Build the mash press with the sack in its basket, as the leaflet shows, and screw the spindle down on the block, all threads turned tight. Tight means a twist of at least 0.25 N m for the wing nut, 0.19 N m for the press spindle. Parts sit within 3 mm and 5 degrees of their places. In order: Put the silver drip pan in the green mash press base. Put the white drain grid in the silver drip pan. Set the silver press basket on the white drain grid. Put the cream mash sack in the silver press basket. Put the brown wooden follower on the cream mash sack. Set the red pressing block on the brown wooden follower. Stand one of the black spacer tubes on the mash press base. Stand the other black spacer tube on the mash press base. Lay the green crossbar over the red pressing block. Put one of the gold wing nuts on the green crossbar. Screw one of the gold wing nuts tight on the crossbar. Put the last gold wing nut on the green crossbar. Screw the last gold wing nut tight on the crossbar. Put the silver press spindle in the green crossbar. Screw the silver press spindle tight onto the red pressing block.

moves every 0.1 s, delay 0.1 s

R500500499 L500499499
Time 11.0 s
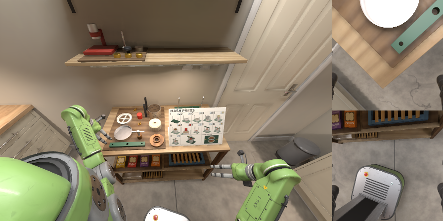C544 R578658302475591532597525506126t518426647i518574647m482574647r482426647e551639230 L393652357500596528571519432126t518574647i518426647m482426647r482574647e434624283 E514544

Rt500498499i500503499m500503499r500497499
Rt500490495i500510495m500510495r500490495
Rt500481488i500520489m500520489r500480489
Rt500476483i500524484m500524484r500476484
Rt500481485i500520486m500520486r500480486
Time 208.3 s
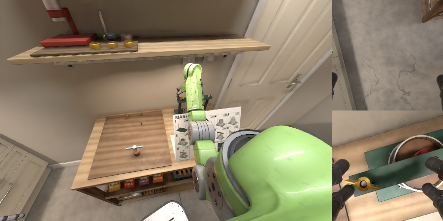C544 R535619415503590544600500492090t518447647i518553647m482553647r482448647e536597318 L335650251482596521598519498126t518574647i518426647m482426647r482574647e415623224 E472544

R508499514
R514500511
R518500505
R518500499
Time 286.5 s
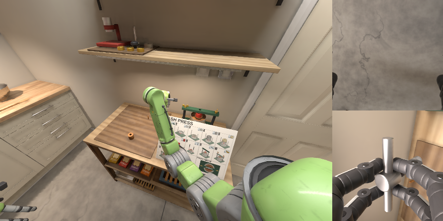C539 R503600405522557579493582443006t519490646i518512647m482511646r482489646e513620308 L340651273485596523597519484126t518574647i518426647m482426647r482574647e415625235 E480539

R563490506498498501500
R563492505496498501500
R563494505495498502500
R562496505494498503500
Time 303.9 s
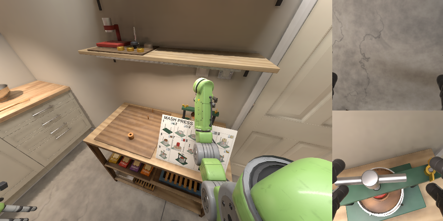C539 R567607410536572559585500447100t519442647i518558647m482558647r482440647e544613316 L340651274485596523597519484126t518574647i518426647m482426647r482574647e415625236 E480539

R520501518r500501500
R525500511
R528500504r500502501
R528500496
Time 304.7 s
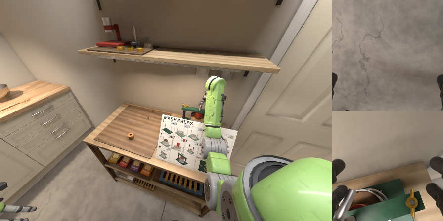C539 R585608414536572559585500447100t519442646i518558647m482558647r482439646e553611318 L340651273485596523597519484126t518574647i518426647m482426647r482574647e415625235 E480539

R502500472r500506501
R494500473e496513488 Le499499501
R487501476
R481501482
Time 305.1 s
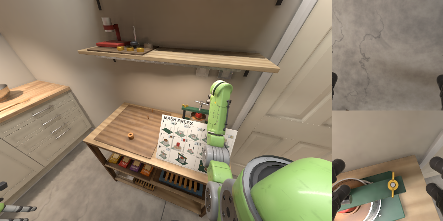C539 R586607403536572560585501447100t519442646i518558647m482558647r482442647e553616311 L340651273485596523597519484126t518574647i518426647m482426647r482574647e415625235 E480539

R476501487
R474501494
R473501502r500499500
R475501510
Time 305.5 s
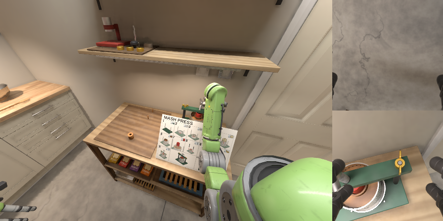C539 R577608397537572559585500447100t519442646i518558647m482558647r482446647e548619308 L340651274485596523597519484126t518574647i518426647m482426647r482574647e415624236 E480539

R479500516r500496499
R485500521r500495499
R491500525r500494499
R500501526r500493499
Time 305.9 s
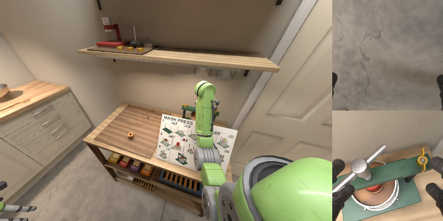C539 R567608404537572559585500447100t519442647i518558647m482558647r482447647e544616312 L340651274485596523597519484126t518574647i518426647m482426647r482574647e415624236 E480539

R508500525r500494499
R516500522
R522500517r500497500
R526500510r500499500
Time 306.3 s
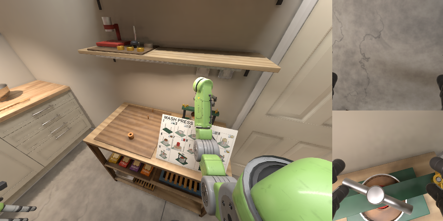C539 R570609415537573558585500447100t519442647i518558647m482558647r482440646e545611319 L340651273485596523597519484126t518574647i518426647m482426647r482574647e415624235 E480539

R528500504
R524500497r500502501
R518500491r500503501
R513500491r500505501
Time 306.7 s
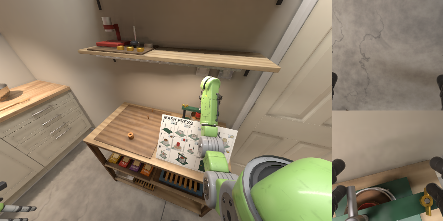C539 R580609418536572559585500447100t519442646i518558647m482558647r482437646e550610320 L340651273485596523597519484126t518574647i518426647m482426647r482574647e415624235 E480539

R508500493r500506501
Rr500506501
R501500498
Rr500505501
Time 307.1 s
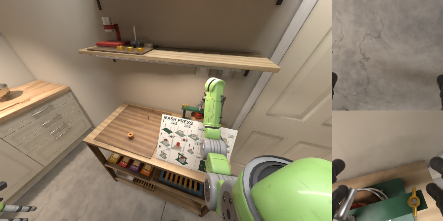C539 R584609415536572559585500447100t519442646i518558647m482558647r482440646e552612318 L340651273485596523597519484126t518574647i518426647m482426647r482574647e415624235 E480539

hold
R501498499t500502500i500497500m500497500r500502500
R500492500t500508500i500492500m500491500r500499500
R498485500t500511500i500488500m500488500r500499500
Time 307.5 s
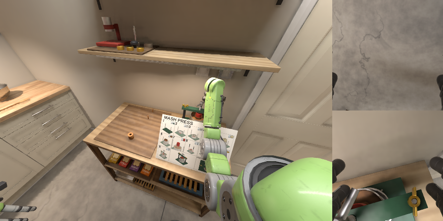C539 R584609415536572559585500447100t519442646i518558647m482558647r482442647e552611319 L340651273485596523597519484126t518574647i518426647m482426647r482574647e415624235 E480539

R497482500501500501500t500510500i500488500m500488500
R496483500503501502500t500506500i500488500m500488500
R494489498505501504500t500504500i500488500m500488500
R492496496507501507500t500504500i500488500m500488500
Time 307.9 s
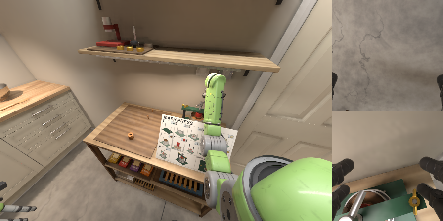C539 R582602416536572560585503447075t519454647i518544647m482544646r482441647e552608320 L340651273485596523597519484126t518574647i518426647m482426647r482574647e415624235 E480539

R489502495507501511500t500505500i500488500m500488500
R487506494507501514500t500506500i500488500m500488500
R486508494505500517500t500508500i500489500m500489500
R486508495502500519500t500511500i500495500m500495500
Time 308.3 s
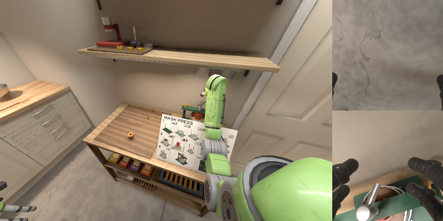C539 R577603414526570567582521446055t519459647i518530647m482530647r482441647e552612317 L340651273485596523597519484126t518574647i518426647m482426647r482574647e415624235 E480539

R488506495498499520500t500512500i500496500m500496500
R488505495496499520500t500512500
R488503495493500519500t500501500i500494499m500494499r500506501
R488503495491500517500t500504499i500489497m500489497r500516501
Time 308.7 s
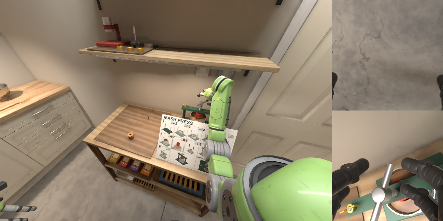C539 R570606413504575566572543446035t519473647i518524647m482523647r482441647e556612317 L340651273485596523597519484126t518574647i518426647m482426647r482574647e415624235 E480539

R489503495490501514500t500503500i500501500m500501500r500504500
R491504495490502512500t500504500i500504501m500504501r500505499
R495503496491501509500r500506499
R498503497492501506500r500510499
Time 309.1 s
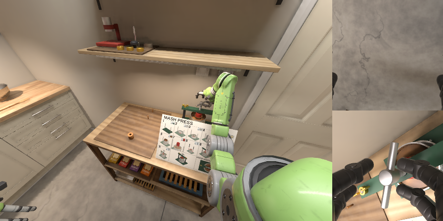C539 R565608411488583555561550438028t519477646i518520646m482520646r482450647e558607320 L340651273485596523597519484126t518574647i518426647m482426647r482574647e415624235 E480539

Rr500512500
R500500499499500501500r500512500
Rr500512500
Rr500512500
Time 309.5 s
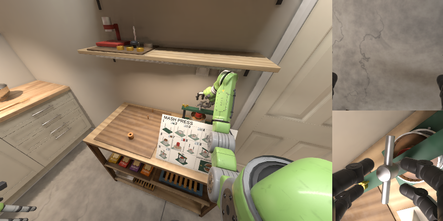C539 R564609410484586549557548434030t519477646i518523647m482523647r482462647e559604321 L340651273485596523597519484126t518574647i518426647m482426647r482574647e415624235 E480539

Ri500499500m500499500
R500502500500501501500t500506499i500492498m500492498r500506499
R499505501500502502500t500500501i500501500m500501500r500502500
R499506502t500501500i500499500m500499500r500502500
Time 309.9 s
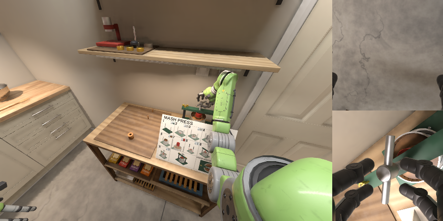C539 R564610410483586549557549434027t519478646i518521646m482521646r482473646e559604321 L340651273485596523597519484126t518574647i518426647m482426647r482574647e415624235 E480539

R499506503t500497501i500504501m500504501r500503501
R499505503t500498500r500503500
R499504502
R499503501
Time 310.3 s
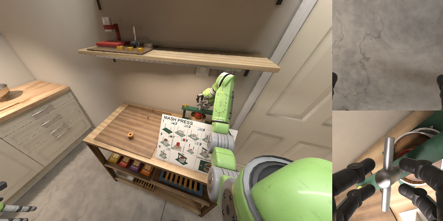C539 R563613412483586549555549433028t519478647i518522647m482522646r482476647e559605322 L340651273485596523597519484126t518574647i518426647m482426647r482574647e415624235 E480539

hold
hold
hold
Rt500505500i500495500m500495500r500505500
hold
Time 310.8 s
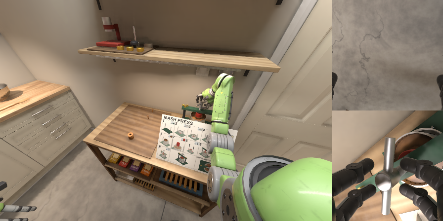C539 R563614412483586549555549433030t519477647i518523647m482523647r482477646e559606322 L340651273485596523597519484126t518574647i518426647m482426647r482574647e415624235 E480539

Rt500505500i500495500m500495500
Rt500505500i500495500m500495500r500505500
Rt500505500i500495500m500495500r500505500
Rt500505500i500495500m500495500r500505500
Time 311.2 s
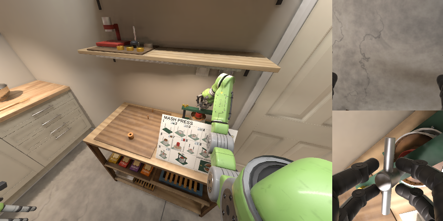C539 R563614412483586549555549433017t519484647i518517647m482516647r482483647e559606322 L340651273485596523597519484126t518574647i518426647m482426647r482574647e415624235 E480539

Rt500505500i500495500m500495500r500505500
Rt500505500i500499500m500495500r500505500
Rt500505500m500495500r500501500
Rt500500499m500494499r500500499
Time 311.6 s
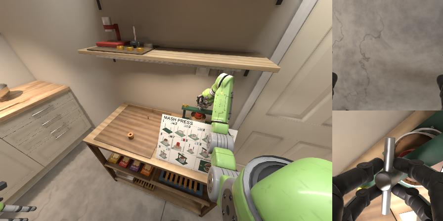C539 R563614412483586549555549433010t519489647i518514647m482512647r482487647e559606322 L340651273485596523597519484126t518574647i518426647m482426647r482574647e415624235 E480539

Rm500496499
Rt500511495i500485494m500486493r500515494
Rt500521491i500473487m500475486r500528487
Rt500523488i500470483m500471482r500532483
Rt500522489m500471483
Rt500518491i500475487m500475487r500524488
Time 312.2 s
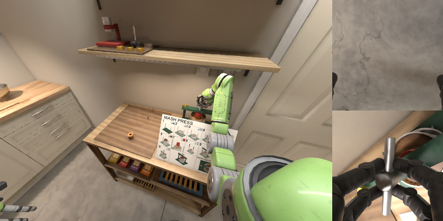C540 R563614412483586549555549433006t519491646i518513646m482509646r482489646e559606322 L340651273485596523597519484126t518574647i518426647m482426647r482574647e415624235 E480539

R501498498500505501500
R500498497500514501500r500523488
R500499498500519500500t500520490i500472485m500472484r500526486
R499499498500521500500t500519490i500474486m500474485r500524487
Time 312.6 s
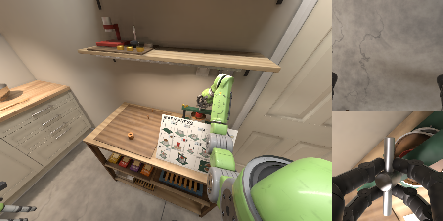C540 R563614412487586550548550428006t519491646i518513646m482510646r482489646e557607321 L340651273485596523597519484126t518574647i518426647m482426647r482574647e415624235 E480539

R499499498500521500500t500518491i500475487m500475486r500523488
R499499498500521500500t500519490i500473486m500473485r500524487
R499499498500521500500t500522489i500471484m500470483r500527485
R499499498500521500500t500524487i500468482m500467480r500530483
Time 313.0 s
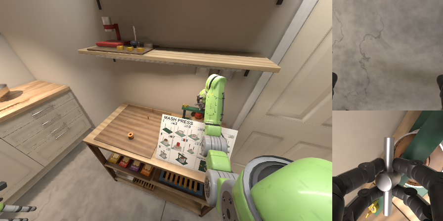C540 R563614412504585552523550416006t519490646i518512646m482510646r482490646e552609321 L340651273485596523597519484126t518574647i518426647m482426647r482574647e415624235 E480539

R500499498499521501500t500525485i500467480m500466478r500531481
R500498499500521501500r500530482
R499498499500521500500t500526485i500468481
R499498498500522500500
